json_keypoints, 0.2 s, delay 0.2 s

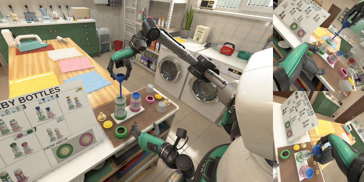R 532 -103 1130, 1 1 -100, 86 51 1, 32, tips 15 22 124, 24 69 125, 6 69 125, -10 42 56, -22 41 51. L 365 -85 958, 60 -73 -34, -78 -63 0, 70, tips 15 -4 125, 24 -89 126, 6 -90 126, -10 -40 66, -21 -39 60. Base. Camera 198 234 1420, 46 -64 -61, -78 -62 6
{"right": {"points": [530.8, -104.3, 1249.6, 509.3, -115.9, 1129.3, 554.2, -89.5, 1130.0], "thumb": [15.2, 22.3, 124.1], "index": [23.7, 69.4, 125.4], "middle": [6.4, 69.5, 125.1], "ring": [-10.1, 42.3, 56.0], "little": [-21.8, 41.3, 50.7]}, "left": {"points": [293.2, 2.5, 998.1, 329.7, -113.5, 957.6, 399.7, -56.4, 957.9], "thumb": [15.2, -4.2, 124.7], "index": [23.7, -89.2, 125.6], "middle": [5.8, -89.6, 125.8], "ring": [-9.9, -40.4, 66.1], "little": [-21.0, -39.5, 59.6]}, "base": [0.0, 0.0, 0.000]}

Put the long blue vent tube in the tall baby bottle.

{"right": {"points": [531.4, -104.4, 1179.7, 516.2, -112.2, 1059.5, 548.4, -93.2, 1060.0], "thumb": [16.2, 35.2, 121.6], "index": [22.8, 61.7, 124.3], "middle": [6.3, 62.7, 123.1], "ring": [-10.6, 41.8, 56.6], "little": [-21.4, 41.3, 50.7]}, "left": {"points": [293.3, 2.5, 998.1, 329.7, -113.6, 957.5, 399.9, -56.4, 957.9], "thumb": [15.3, -3.9, 124.7], "index": [23.8, -89.0, 125.6], "middle": [5.8, -89.8, 125.8], "ring": [-10.2, -40.4, 66.3], "little": [-20.6, -39.5, 59.6]}, "base": [0.1, -0.2, 0.000]}
